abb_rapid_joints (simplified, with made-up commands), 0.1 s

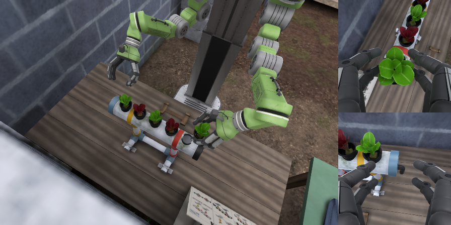R joints 17 -26 95 57 45 -92 99, 628 -282 1139, 78 8 -62, 10 -100 0, 65, tips 19 -40 147, 18 41 147, -18 41 147, -18 -41 147. L joints 6 59 38 19 86 -130 73, 725 115 1203, 20 -59 -78, -95 -31 -1, 45, tips 18 30 147, 18 -30 147, -18 -31 146, -18 31 147. Torso joints 737. Base. Camera 1038 100 1825, -47 -16 -87, -45 89 8
T_ROB_R: MoveAbsJ [16.7,-26.0,94.8,57.3,45.2,-91.9,98.9], v10, fine, tool0;
T_ROB_R: g_MoveTo 65.2;
T_ROB_R: Set_thumb [18.6,-40.5,146.7];
T_ROB_R: Set_index [18.4,40.7,146.6];
T_ROB_R: Set_middle [-18.4,40.8,146.7];
T_ROB_R: Set_ring [-18.4,-40.7,146.9];
T_ROB_L: MoveAbsJ [6.2,59.4,38.3,19.4,85.8,-130.4,72.8], v10, fine, tool0;
T_ROB_L: g_MoveTo 44.5;
T_ROB_L: Set_thumb [18.1,30.3,146.6];
T_ROB_L: Set_index [18.4,-30.2,146.6];
T_ROB_L: Set_middle [-18.4,-30.6,146.5];
T_ROB_L: Set_ring [-18.4,31.2,146.7];
Set_torso [737.4];
Set_base [0.0,0.0,0.0];

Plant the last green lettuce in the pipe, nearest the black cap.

T_ROB_R: g_MoveTo 65.7;
T_ROB_R: Set_thumb [18.6,-40.7,146.7];
T_ROB_R: Set_index [18.4,40.5,146.6];
T_ROB_R: Set_middle [-18.4,40.6,146.7];
T_ROB_R: Set_ring [-18.4,-41.0,146.9];
T_ROB_L: MoveAbsJ [4.2,57.2,39.0,20.4,84.2,-128.8,73.3], v150, fine, tool0;
T_ROB_L: g_MoveTo 44.7;
T_ROB_L: Set_index [18.4,-30.3,146.5];
T_ROB_L: Set_middle [-18.4,-22.2,144.7];
T_ROB_L: Set_ring [-18.4,21.7,144.7];
Set_base [0.0,-0.1,0.0];
